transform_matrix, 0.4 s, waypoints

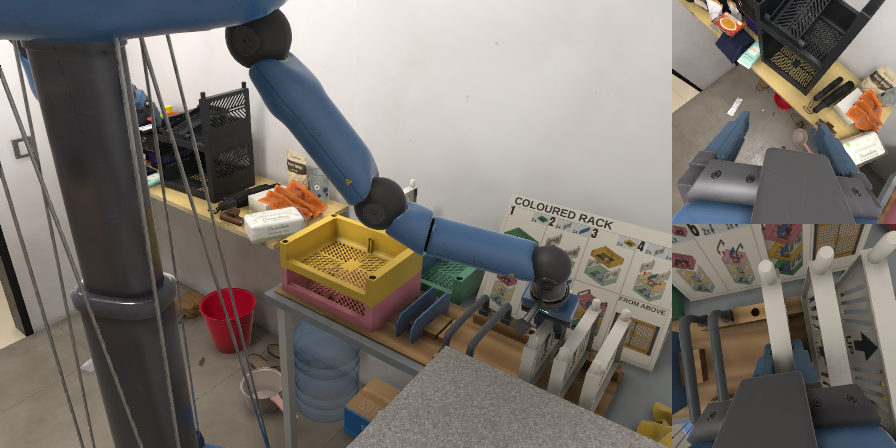R 131 -794 930, 43 -21 -88, -45 -89 0, 26. L 592 361 1172, 64 9 -77, 14 -99 0, 94. Base. Camera -852 -557 1624, 87 19 -45, 21 -98 0
right matrix: 0.787 -0.447 0.425 0.131 -0.395 -0.895 -0.209 -0.794 0.474 -0.003 -0.881 0.930; gripper: 0.026
left matrix: 0.757 0.138 0.638 0.592 0.108 -0.990 0.087 0.361 0.644 0.003 -0.765 1.172; gripper: 0.094
base: 0.000 0.000 0.000

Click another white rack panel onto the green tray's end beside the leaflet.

right matrix: 0.788 -0.446 0.424 0.134 -0.395 -0.895 -0.208 -0.785 0.473 -0.003 -0.881 0.974; gripper: 0.000
left matrix: 0.758 0.138 0.638 0.592 0.108 -0.990 0.087 0.361 0.644 0.003 -0.765 1.172
